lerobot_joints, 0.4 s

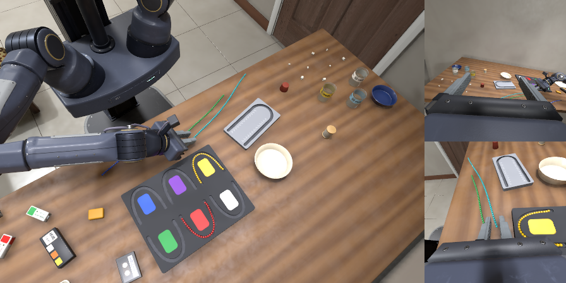R joints 39 70 67 104 125 -40 -42, 472 2 31, 5 74 -67, 100 -7 0, 18. L joints 37 -26 -57 130 60 87 54, 206 404 278, 98 -18 -7, -17 -98 11, 110. Torso joints 420. Camera 777 -225 775, -30 33 -89, 65 75 6
{"right_j1.pos": 39.3, "right_j2.pos": 70.2, "right_j3.pos": 66.8, "right_j4.pos": 103.7, "right_j5.pos": 125.3, "right_j6.pos": -40.3, "right_j7.pos": -42.5, "right_grip.pos": 16, "left_j1.pos": 36.9, "left_j2.pos": -26.2, "left_j3.pos": -56.7, "left_j4.pos": 130.3, "left_j5.pos": 59.8, "left_j6.pos": 86.5, "left_j7.pos": 53.7, "left_grip.pos": 100, "t1.pos": 420.3}

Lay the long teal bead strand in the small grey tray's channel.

{"right_j1.pos": 39.5, "right_j2.pos": 71.7, "right_j3.pos": 65.3, "right_j4.pos": 103.6, "right_j5.pos": 124.0, "right_j6.pos": -39.1, "right_j7.pos": -43.1, "right_grip.pos": 16, "left_j1.pos": 36.9, "left_j2.pos": -26.2, "left_j3.pos": -56.7, "left_j4.pos": 130.3, "left_j5.pos": 59.8, "left_j6.pos": 86.5, "left_j7.pos": 53.7, "left_grip.pos": 100, "t1.pos": 420.3}
